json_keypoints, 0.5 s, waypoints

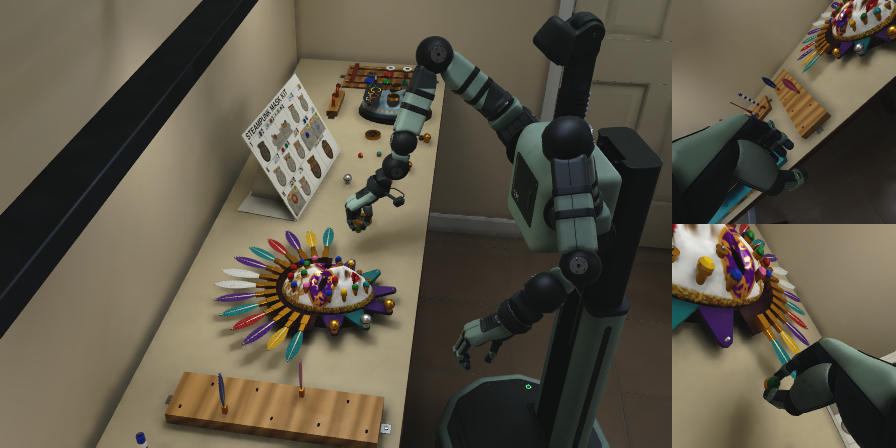R 493 -194 94, 1 0 -100, 100 -2 1, 6, tips 13 26 104, 13 50 105, 6 38 54, -8 35 48. L 353 438 240, 0 1 -100, -98 18 0, 27, tips 13 -20 104, 18 -58 105, 3 -59 105, -10 -59 102. Base. Camera 708 1356 1249, -8 -80 -59, -99 11 -1
{"right": {"points": [491.8, -193.6, 214.1, 479.9, -193.3, 94.0, 505.6, -193.8, 94.2], "thumb": [12.6, 25.6, 104.2], "index": [13.1, 50.1, 105.3], "middle": [5.6, 37.7, 54.2], "ring": [-8.2, 34.9, 48.2]}, "left": {"points": [353.2, 437.7, 360.0, 330.2, 442.6, 240.1, 376.0, 434.2, 240.0], "thumb": [12.6, -19.6, 104.3], "index": [17.6, -58.4, 105.3], "middle": [3.0, -59.1, 104.9], "ring": [-10.4, -59.0, 102.0]}, "base": [0.0, 0.0, 0.000]}

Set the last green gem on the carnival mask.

{"right": {"points": [506.2, -64.1, 244.0, 497.1, -63.6, 123.9, 517.1, -64.0, 124.1], "thumb": [13.3, 32.5, 102.6], "index": [14.2, 44.2, 102.9], "middle": [5.5, 37.8, 54.2], "ring": [-8.2, 34.4, 48.9]}, "left": {"points": [353.2, 438.5, 359.7, 330.3, 443.4, 239.8, 375.9, 435.0, 239.7], "thumb": [12.6, -19.3, 104.3], "index": [17.6, -58.9, 105.3], "middle": [3.0, -59.2, 104.8], "ring": [-10.3, -59.1, 102.6]}, "base": [-0.1, -0.1, 0.000]}
